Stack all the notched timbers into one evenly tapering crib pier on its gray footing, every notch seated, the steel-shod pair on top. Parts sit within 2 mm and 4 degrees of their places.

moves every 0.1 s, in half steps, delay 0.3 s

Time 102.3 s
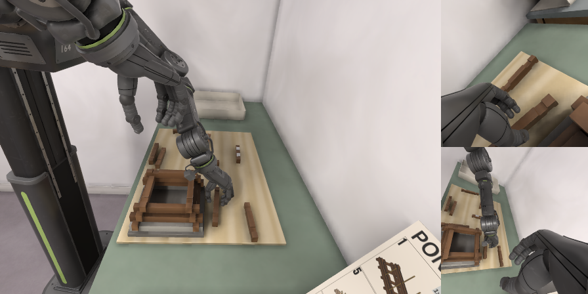C531 R481539329500600500560500580029t512519605i517560606m503560605r489560603l477562591e398499288 L510628381488599500401488502024t513479605i518442606m503442605r490442603l477439592e463551445

Lt500499500i500506500m500505500r500506500
Li500500499m500505500r500499500l500505500
Lt500494498i500503499m501500500r500501500l500506500
L496494502r500501499
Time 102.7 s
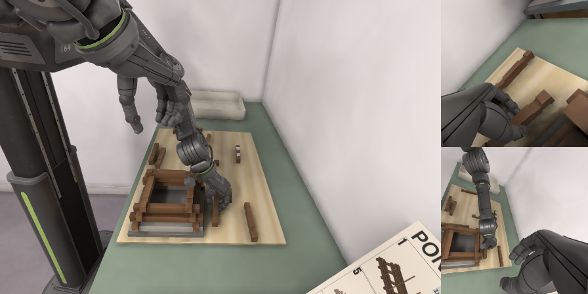C531 R481539329500600500560500580029t512519605i517560606m503560605r489560603l477562591e398499288 L510631380488599500401488502013t513474605i518448606m503448605r489449602l477446591e462551443

L496472502r500501500
L496442502500502500500
L490404497498512500500
L480374495498524500500e553460561
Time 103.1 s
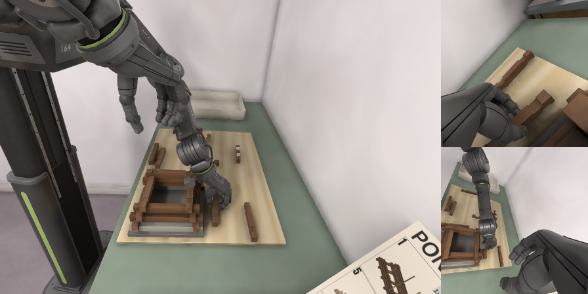C531 R481539329500600500560500580029t512519605i517560606m503560605r489560603l477562591e398499288 L510631380488599500401488502013t513474605i518448606m504448606r489450602l477452591e462551444

L465360488500542498500e555450563
L449364481500560498500e551446557
L439386477500574498500e541450546
L433412474498582498500e532456538
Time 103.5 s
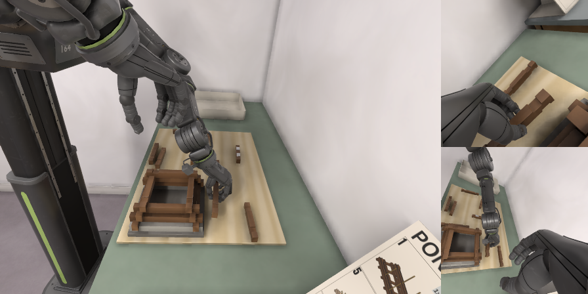C531 R481539329500600500560500580029t512519605i517560606m503560605r489560603l477562591e398499288 L508616379489599500401489510013t513474605i518448606m504448606r489449603l477452591e470546453

L431440472498584498500e522464527
L431460472498584498500e517472519
L431478472498586498500e513478511
L429492472496586498500e510482505
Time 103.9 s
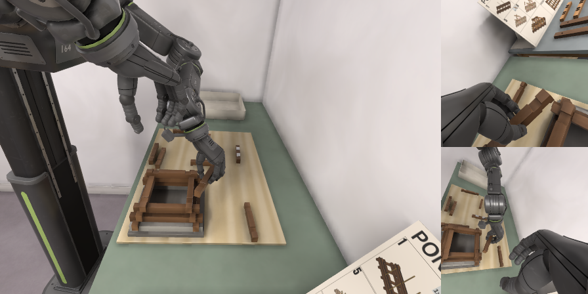C531 R481539329500600500560500580029t512519605i517560606m503560605r489560603l477562591e398499288 L499598375492600504412491547013t513474605i518448606m504448606r489449603l477452591e476539461

L429504472496586500500e508482496
L431516474496586500500e505486488
L433528474494582500500r500502499e501492480
L437536474494578500500
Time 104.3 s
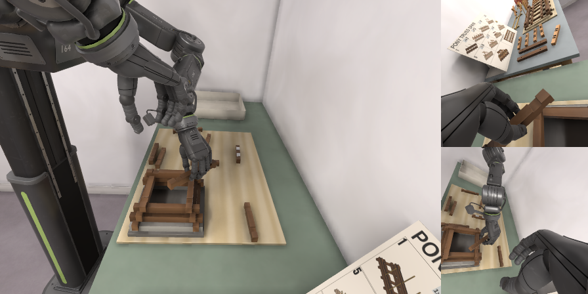C531 R481539329500600500560500580029t512519605i517560606m503560605r489560603l477562591e398499288 L488595370496600506444492582013t513474605i518448606m504448606r489449603l477452591e477536462

L449546479496564500500
L461550486496548500500
L476538493496528500500
hold
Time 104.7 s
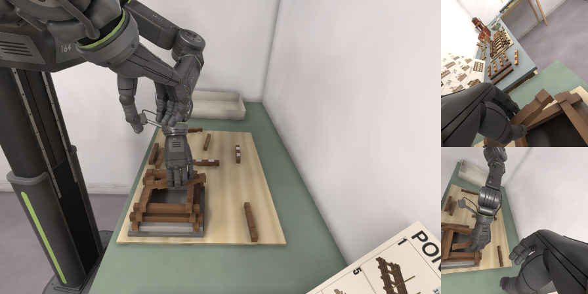C531 R481539329500600500560500580029t512519605i517560606m503560605r489560603l477562591e398499288 L478600366499600506486494599013t513474605i518448606m504448606r489450602l477452591e477535458

hold
L496502502
hold
hold
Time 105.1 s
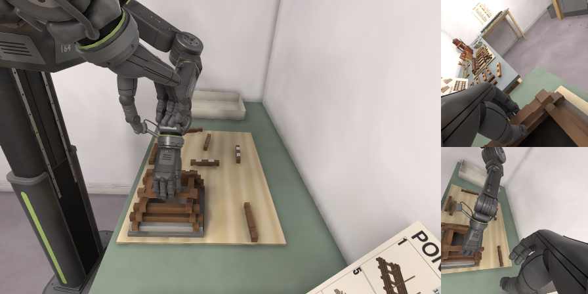C531 R481539329500600500560500580029t512519605i517560606m503560605r489560603l477562591e398499288 L475605364500600504502496600013t513474605i518448606m504448606r489450602l477452591e476536456

L496506504502498502500
L496514504504498504500
L496520504
L496520504
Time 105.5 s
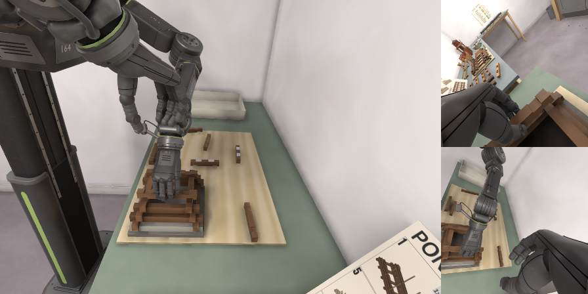C531 R481539329500600500560500580029t512519605i517560606m503560605r489560603l477562591e398499288 L474606364500600504502496600013t513474605i518448606m504448606r489450602l477452591e476537456

L498518504
L498514504
L498510504
hold
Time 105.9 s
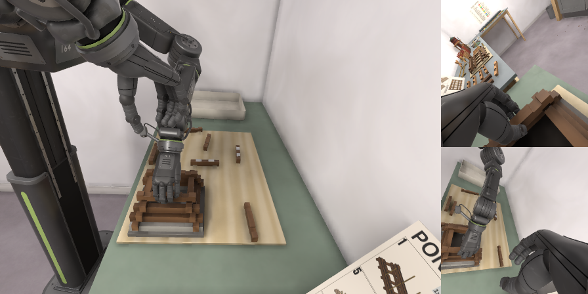C531 R481539329500600500560500580029t512519605i517560606m503560605r489560603l477562591e398499288 L474609364498600506502494600013t513474605i518448606m504448606r489450602l477452591e475538455

hold
hold
Lt500498500i500502500r500501500
Lt500501500i500501500r500501500
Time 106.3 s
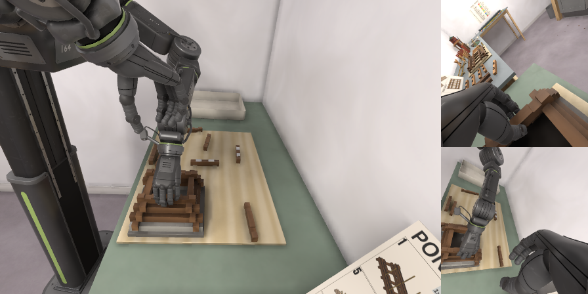C531 R481539329500600500560500580029t512519605i517560606m503560605r489560603l477562591e398499288 L474611365498600506502494600014t513475605i518448606m504448606r489450602l477452591e475539455

Li500499500m500499500r500499500l500499500
L498498502t500501500i500498500m500498500r500498500l500498500
L498496504t500502500i500497500m500497500r500497500l500497500
L498488504t500503500i500497500m500496500r500496500l500496500
L498466504t500506500i500493499m500493500r500492500l500491500
L499442512t500500499i500499500m500499500r500497500l500494500
L499438552500496500500t500502500i500497500m500498500r500496500l500492500e527462558
L498448598498494500500t500501500i499499500
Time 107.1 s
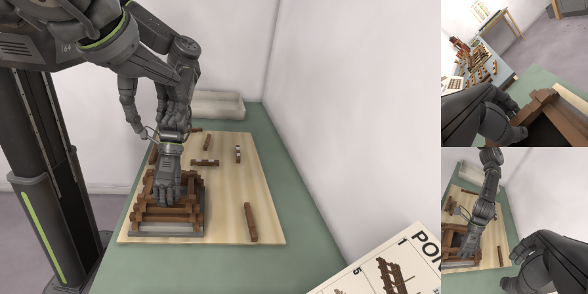C531 R481539329500600500560500580029t512519605i517560606m503560605r489560603l477562591e398499288 L474609365498600506502494600022t513478605i518444606m504443606r489445602l477447591e475538456

L498470640498490500500
L497488662498490500500
L496502670498488500500
L494510672500488500500
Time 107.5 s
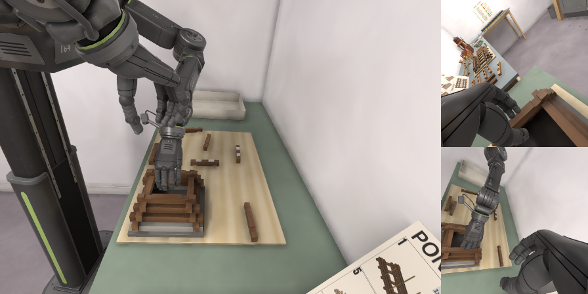C531 R481539329500600500560500580029t512519605i517560606m503560605r489560603l477562591e398499288 L474601377498600505499495600026t513480605i517441606m504441606r489441602l477440591e479534469

L494516670500490500500e455480654
L494518670500490500500e446470647
L496520670500490500500
L496524672498488500500
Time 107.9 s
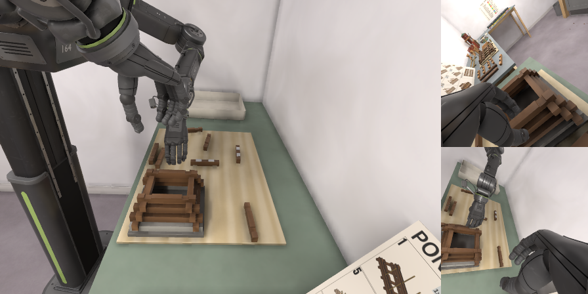C531 R481539329500600500560500580029t512519605i517560606m503560605r489560603l477562591e398499288 L474602404499600504492496600026t513480605i517441606m504441606r489441602l477439591e474532496

L496526672498488500500
L496526672498488500500
L496528670500490500500
L496530668500490500500
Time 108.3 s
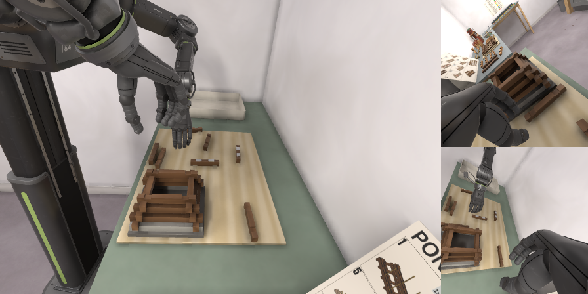C531 R481539329500600500560500580029t512519605i517560606m503560605r489560603l477562591e398499288 L474605431499600502486498599026t513480605i517441606m504441606r489441602l477439591e462527519

L497532666500488500500e416460567
L499534666500488498500e410470561
L497536666500488498500
L497538664500490498500
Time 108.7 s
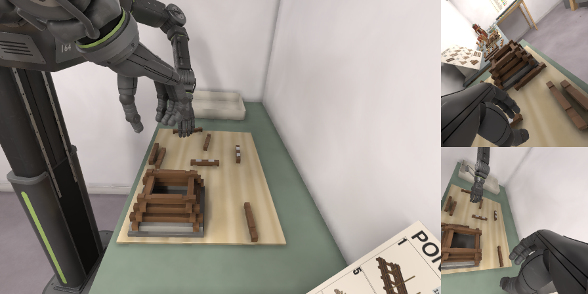C531 R481539329500600500560500580029t512519605i517560606m503560605r489560603l477562591e398499288 L473610458498600501480499598026t513480605i517441606m504441606r489441602l477439591e448518533

L497542658498490498500
L498546648498490498500
L499548620
R498500500 L501546588500494496500
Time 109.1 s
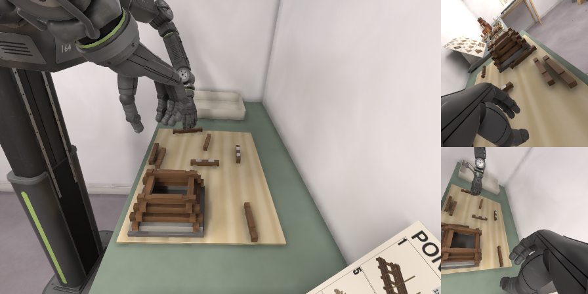C531 R481539329500600500560500580029t512519605i517560606m503560605r489560603l477562591e398499288 L473616485499600501474499596026t513480605i517441606m504441606r489441602l477439591e434517540

L499532552
L499518524
L498506508
L498502502500500500500
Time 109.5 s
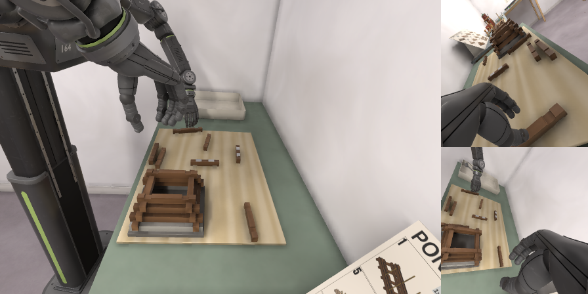C531 R481539329500600500560500580029t512519605i517560606m503560605r489560603l477562591e398499288 L473624502500600500470500595026t513480605i517441606m504441606r489441602l477439591e430519541

hold
hold
hold
L498516498t500493500i500507500m500506500r501505500l500505500
L498532496
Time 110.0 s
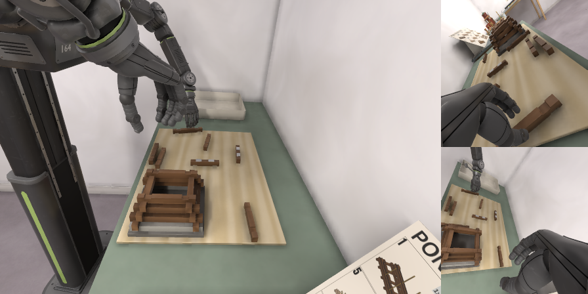C531 R481539329500600500560500580029t512519605i517560606m503560605r489560603l477562591e398499288 L473625503500600500470500595026t513480605i517441606m504441606r489441602l477439591e430520541

L498538496i500508500m500506500r500505500l500505500
L498532498t500494499i500508499m500506499r500505500l500505500
L498520500t500496500i500507500m500506500r500505500l500505500
Lt500497499i500503499m500501500r500507500l500506500
L498504500t500495498i500503498r500507500l500506500
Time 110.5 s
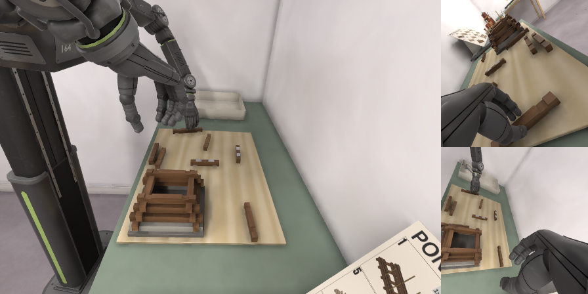C531 R481539329500600500560500580029t512519605i517560606m503560605r489560603l477562591e398499288 L473629502500600500470500595014t513474605i517448606m504447606r490446602l477445591e432524539

L498498498i500502498r500501499
L497480488500506500500m500500499r500502499e496494504
L496458472500512500500r500502499
L494440438500528500500t500495499r500501500
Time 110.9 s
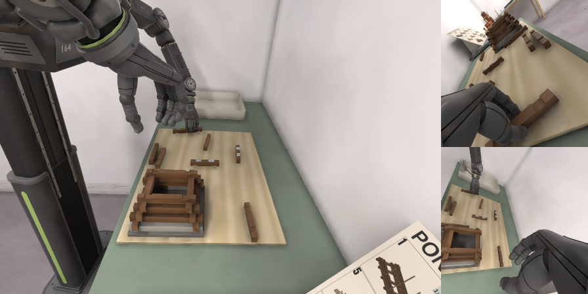C531 R481539329500600500560500580029t512519605i517560606m503560605r489560603l477562591e398499288 L473631502500600500470500595013t512475605i517450606m504449606r489451603l477452592e432525539

L491430403500542500500
L489430373500554500500
L488434355500562500500
L487440347500568500500
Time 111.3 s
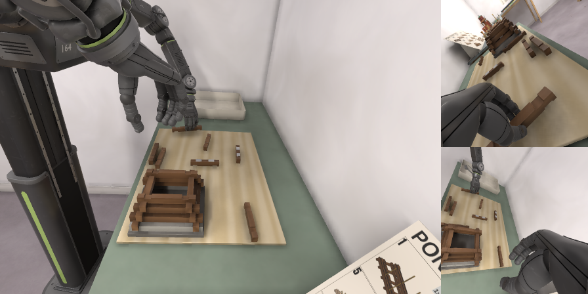C531 R481539330500600500560500580029t512519605i517560606m503560605r489560603l477562591e398499288 L472625496500600500479500598013t513475605i517449605m504449605r489451603l477453591e432521540

L487446343500570500500
L485452341500570500500e600526434
L485456341500570500500e611528416
L485460339500570500500e616528396
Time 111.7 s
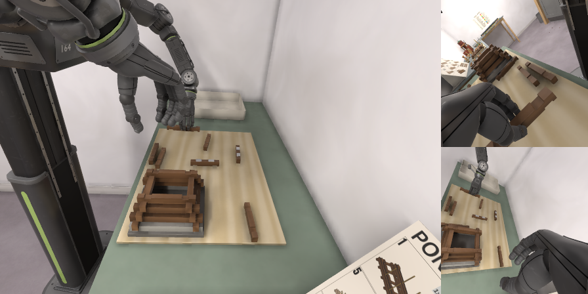C531 R481539329500600500560500580029t512519605i517560606m503560605r489560603l477562591e398499288 L471614472500600500514500599013t513475605i517449605m504449605r489451603l477453591e442522536

L485462339500570500500e615528378
L485464337498572500500r500502499e610528358
L485468335498572500500e601524341
L483472335498572500500
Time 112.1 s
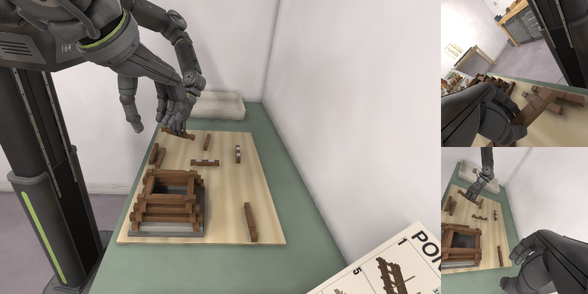C531 R481539329500600500560500580029t512519605i517560606m503560605r489560603l477562591e398499288 L469607446500600500551500586013t513475605i517449605m504449605r489451603l477453591e460527520

L483474335500572500500
L481476335500572500500e554508297
L481480335498570500500e532502287
L483488339498568500500e504506290
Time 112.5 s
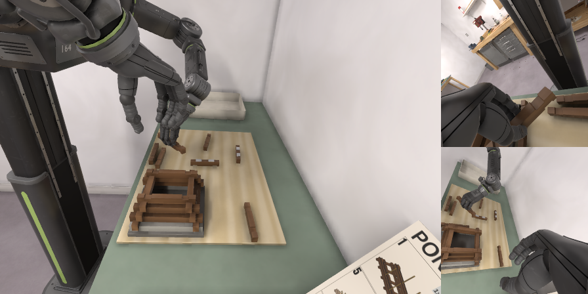C531 R481539329500600500560500580029t512519605i517560606m503560605r489560603l477562591e398499288 L467603419500600500581500558013t513475605i517449605m504449605r489451602l477453591e476531493

L483496349498566500500e475514298
L485506377498554500500
L485516409498542500500
L491516447498524498500
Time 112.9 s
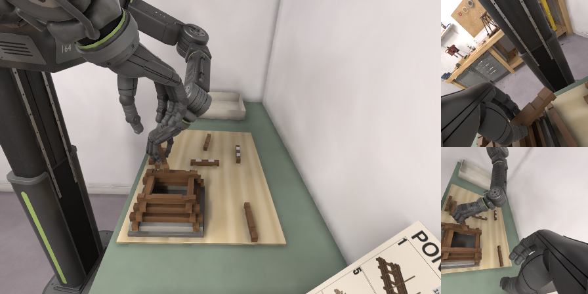C531 R481539329500600500560500580029t512519605i517560606m503560605r489560603l477562591e398499288 L465601393499600501597501522013t513475605i517449605m504449605r489451602l477453591e479532459

hold
hold
L498500502
hold
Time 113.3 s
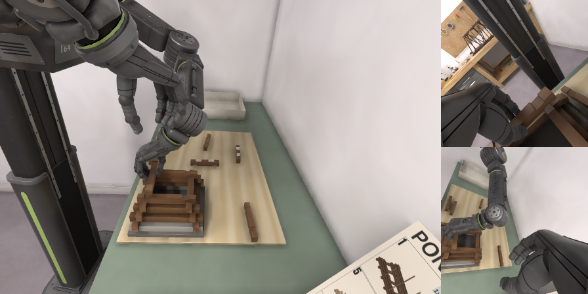C531 R480539329500600500560500580029t512519605i517560606m503560605r489560603l477562591e398499288 L464603378499600501600501500013t513475605i517449605m504449605r489451602l477453591e473534442

hold
L496504504500502498500
L494510506498506496500
L496516506
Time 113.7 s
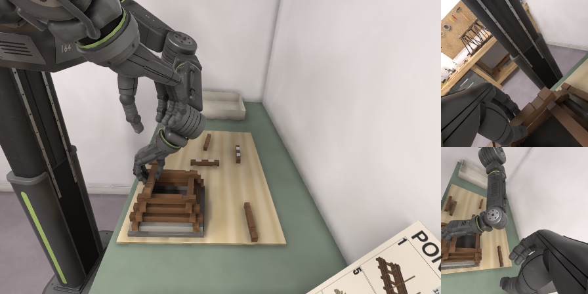C531 R481539329500600500560500580029t512519605i517560606m503560605r489560603l477562591e398499288 L464603377500600500600500499013t513475605i517449605m504449605r489451602l477453591e473535442

L498518506
L498518504
L498516504
Lt499495499
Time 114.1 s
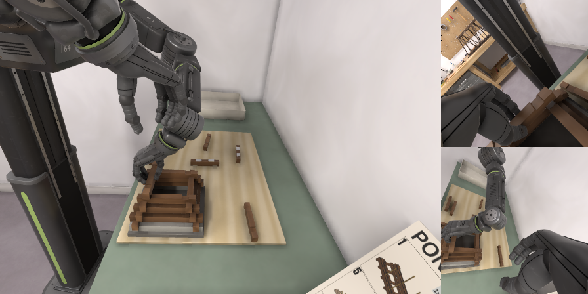C531 R481539329500600500560500580029t512519605i517560606m503560605r489560603l477562591e398499288 L463605378501600500600499497013t513475605i517449605m504449605r489451602l477453591e472535442

hold
hold
Rt500502500i500499500r500498500l500498500 Lt499497499i500502500
Rt500505499i500498499m500499499 L498500502500500498500t500499500i500501500r500501500
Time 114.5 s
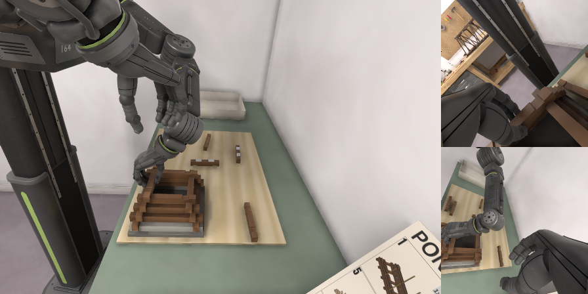C531 R481539329500600500560500580029t512519605i517560606m503560605r489560603l477562591e398499288 L463607378501600500600499496013t513475605i517449605m504449605r489451602l477453591e472537441

Rt500502500i500498500m500498500 Lt500501500i500499500m500499500r500499500l500499500
R498498506 L498498502t500501500m500498500r500498500l500498500
R495496524498494500500 L500496502500500500500t500502500i500498500m500497500r500497500l500497500
R491498548496488502500 L502490506500498500500t500503500i500497500m500497500r500497500l500497500
R485518579494478504500 L503472516500492500500t500505500i500493500m500494500r500493500l500493500
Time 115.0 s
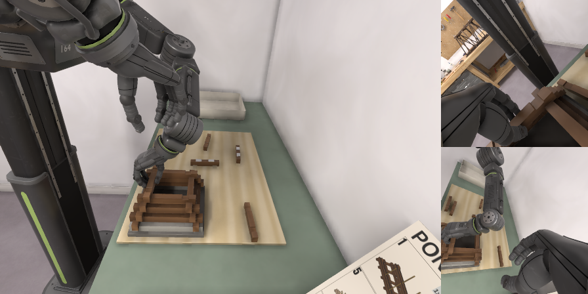C531 R481539329500600500560500580024t512522604i517558605m503558605r489558603l477560591e398499288 L463607378502600500600498496015t513476605i518448606m504449605r489451602l477453591e472536441

R482542607494472506500 L506452534500482500500r500491500l499489500
R479564623492466506500 L512432565500464500500l500491500e552448599
R477578631492466506500 L519418595500446502500m500498501l500493500e558432644
R477588631490464503500e603482526 L521412619500432502500r501499500l501497500e548426677
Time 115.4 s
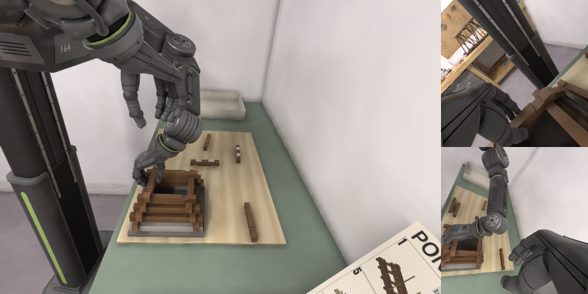C531 R479540337499600498554503584024t512521605i517558605m503558605r489558603l477560591e403496288 L464605379502600500600498499023t513480605i518443606m504444605r489445602l477447591e474535445

R475592629492466504500e614500533 L520412633500424504500m500499500e525440696
R475598627492466502500e624512543 L520416639500420504500
R475600623492466502500e631516556 L522422641500418504500
R475604621492466502500e638520574 L522430641500416502500
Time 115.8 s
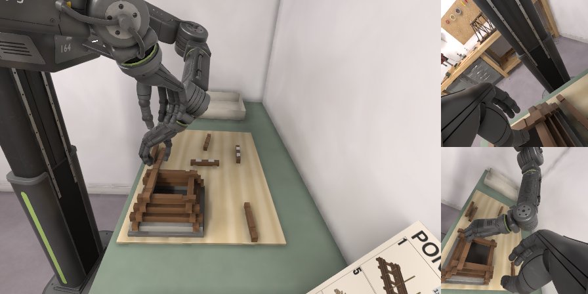C531 R476553357497600491537509593024t512521605i517558605m503558605r489558603l477560591e419492292 L467593393503600500596497528028t513481605i518441606m504441606r489440602l477439592e482524471

R475608617492468502500e635528586 L522438641500416502500
R478612613492470502500e629540595 L524444642500416502500
R480614609494470500500e616558603 L524454642500418502500
R480620605494472500500 L522468635500420502500
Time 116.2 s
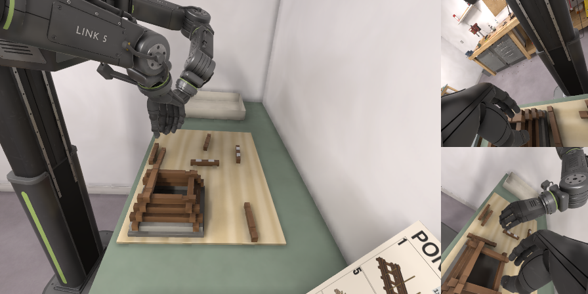C531 R473570376497599485518515597024t512521605i517558605m503558605r489558603l477560591e440494302 L471580416502600501573498568028t513482605i518441606m504440605r490440602l477438592e476515503

R478624599494472498500 L519486625500426502500
R481630591494476498500 L514510599500442502500
R483632581494478498500e554596611 L510530571500460502500
R486634567496482498500e536594602 L504530538502478500500
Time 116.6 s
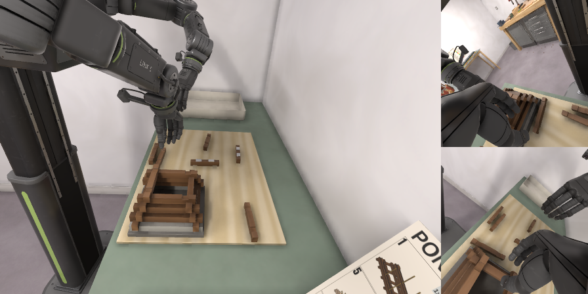C531 R470589393499598480502520598024t512521605i517558605m503558605r489558603l477560591e458505320 L476573439501600500535499594028t513482605i518441606m504440605r490440602l477438592e457509528

R489630553496484498500e519592587
R492614536e501590560 L500506504502496500500
R493592520498494498500e488582535
R496558508e485558515
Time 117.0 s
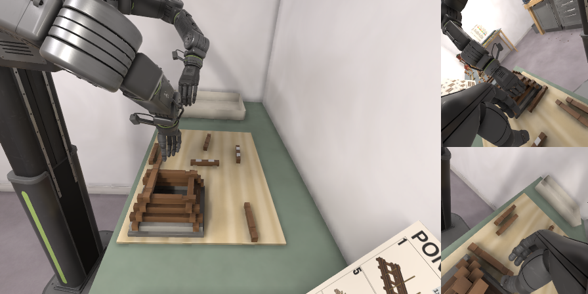C531 R468610407502597477490523597024t512521605i517558605m503558605r489558603l477560591e465520336 L477577450500600500513500599028t513482605i518441606m504440605r490440602l477438592e449510534

R496530502500498498500
hold
hold
R500500498 L498500498
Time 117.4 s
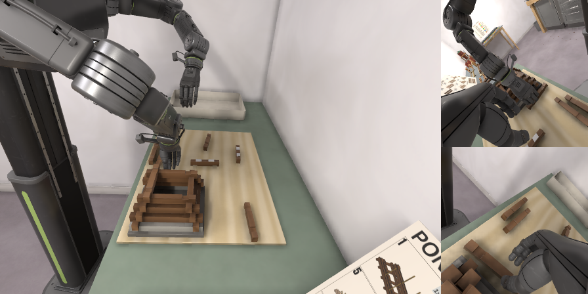C531 R467624410503597476487524596024t512521605i517558605m503558605r489558603l477560591e463531341 L478577451500600501512499599028t513482605i518441606m504440605r490440602l477438592e448510534

hold
hold
hold
hold
R498498496 L496498494
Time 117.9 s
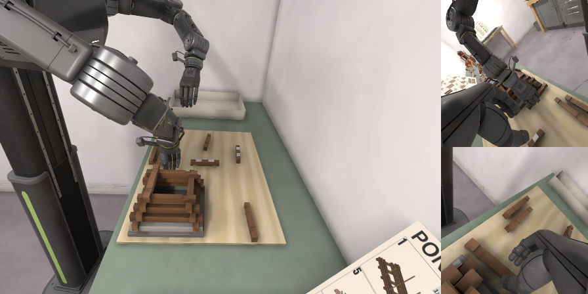C531 R467625410503597476486524596024t512521605i517558605m503558605r489558603l477560591e463531341 L478578451500600501512499599028t513482605i518441606m504440605r490440602l477438592e449510534

hold
L496498494
hold
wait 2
R496518498
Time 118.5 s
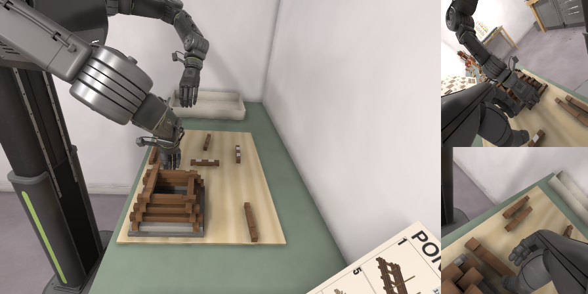C531 R467625410503597476486524596024t512521605i517558605m503558605r489558603l477560591e463531340 L477577450500600501512499599028t513482605i518441606m504440605r490440602l477438592e449510534

R496534496t500503500i500497500m500497500r500496500l500497500
R496540496t500505500i500494500m500495500r500494500l500495500
R496534498t500505500m500495500r500494500l500495500
Rt500505500i500494500m500495500r500494499l500495500
R498510498t500503500i500494500m500495500r500494499l500495500
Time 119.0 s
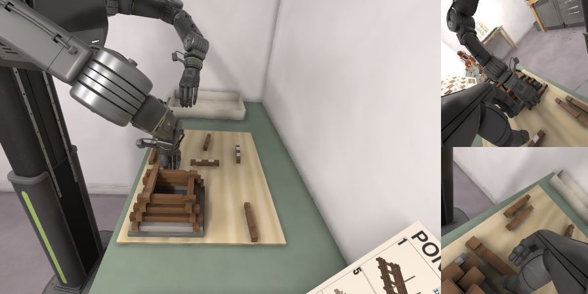C531 R467628410503597476486524596022t512522605i517556606m503556605r489556603l477558592e462534341 L477577450500600501512499599028t513482605i518441606m504440605r490440602l477438592e449510534

Rt500502499i500498499m500499499r500495500l500495500
Rt501505498i500498499r501500500l500495500
Ri500499499r500499500
R498496498
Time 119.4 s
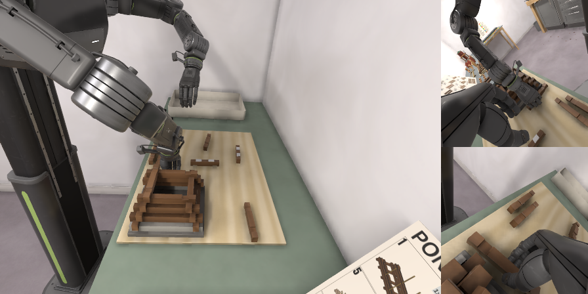C531 R467631410503597476486524596014t512524605i517551606m503551606r489549602l477552592e462535342 L477577450500600501512499599028t513482605i518441606m504440605r490440602l477438592e449510534

R498472498500502500500t500505499r500499500
R498442496502504498500
R503404490502512500500
R509374482502524500500e503426440
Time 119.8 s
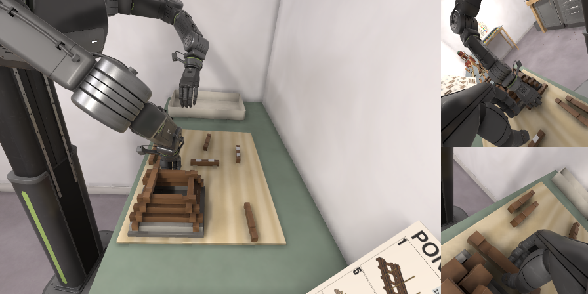C531 R467631410503597476486524596014t513525604i517551606m503552605r489550603l477548592e462535342 L477577450500600501512499599028t513482605i518441606m504440605r490440602l477438592e449510534

R518360467504542500500e490420421
R527362453506560500500
R533382444506572500500
R536408438508580498500
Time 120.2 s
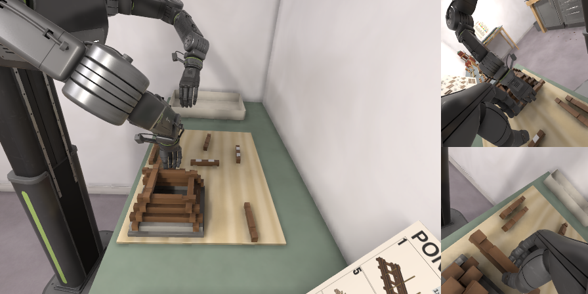C531 R468616408502597477494523597014t513525604i518552606m503552605r490550603l477548592e462525333 L477577450500600501512500599028t513482605i518441606m504440605r490440602l477438592e449510534

R538434436508584498500
R538456436506586496500
R540474434506586496500
R540486436506584494500e452516457
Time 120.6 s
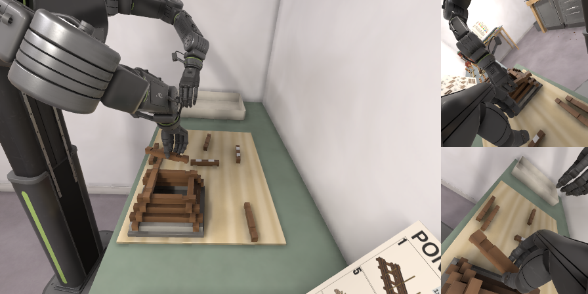C531 R473598400494598482533519593014t513525604i518552606m503552605r490550603l477548592e455518318 L477577450500600501512499599028t513482605i518441606m504440605r490440602l477438592e449510534

R538498436506584494500
R538510436504584492500
R536522438502582492500
R533534442502578492500
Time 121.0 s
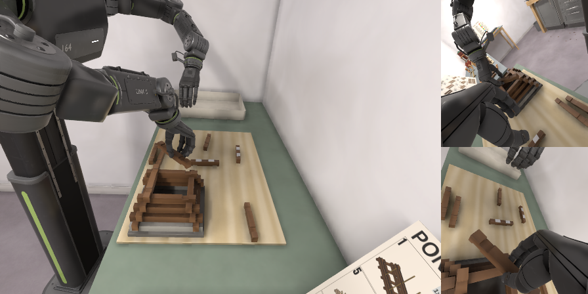C531 R480593389489599490572515567014t513525604i518552606m503552605r490550603l477548592e446521310 L477577450500600501512499599028t513482605i518441606m504440605r490440602l477438592e449510534

R527544451502564494500
R520548463500548494500
R509538476500528496500
R503522490500514498500
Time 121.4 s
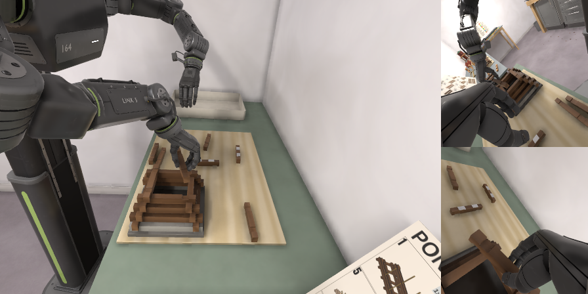C531 R486597380489599497595511529014t513525604i518552606m503552605r490550603l477548592e441527307 L477577450500600501512499599028t513482605i518441606m504440605r490440602l477438592e449510534

hold
hold
hold
hold
